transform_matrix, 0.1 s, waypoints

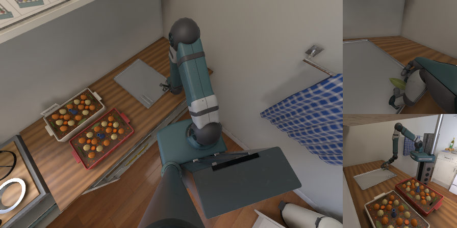R 542 72 8, 27 45 -85, 86 -51 0, 25, tips 16 19 106, 16 75 107, 7 43 75. Base. Camera -6 159 790, 35 -9 -93, -25 -97 0
matrix: 0.433 0.860 0.270 0.542 0.731 -0.510 0.454 0.072 0.528 0.001 -0.849 0.008; gripper: 0.025; thumb: 0.016 0.019 0.106; index: 0.016 0.075 0.107; middle: 0.007 0.043 0.075
base: 0.000 0.000 0.000

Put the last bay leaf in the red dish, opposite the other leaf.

matrix: 0.438 0.858 0.268 0.542 0.732 -0.513 0.448 0.072 0.522 0.000 -0.853 -0.002; thumb: 0.017 0.021 0.107; index: 0.017 0.073 0.108; middle: 0.007 0.043 0.074
base: 0.000 0.000 0.001
